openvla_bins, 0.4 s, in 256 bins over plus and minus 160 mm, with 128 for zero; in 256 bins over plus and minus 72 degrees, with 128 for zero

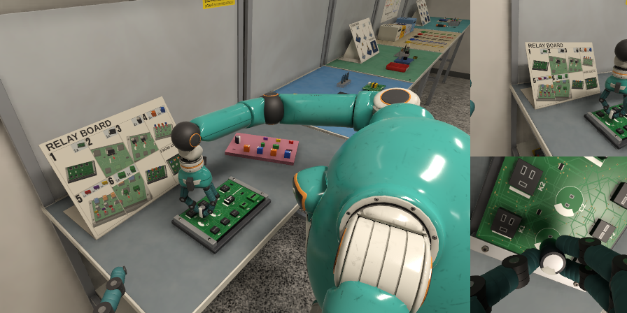R -95 147 840, 9 84 54, 98 2 -19, 11, tips 0 -14 145, 12 14 146, -12 15 146. L -217 173 355, -37 -45 81, 92 -26 28, 126, tips 0 75 145, 12 -74 147, -12 -74 147. Base. Camera 664, -1 -84 -55

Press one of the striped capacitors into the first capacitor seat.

128 134 130 127 127 128 1 128 128 128 128 128 128 128 128 128 128 128 128 128 128 128 255 128 128 128 128 128 128 128 128 128 128 128 128
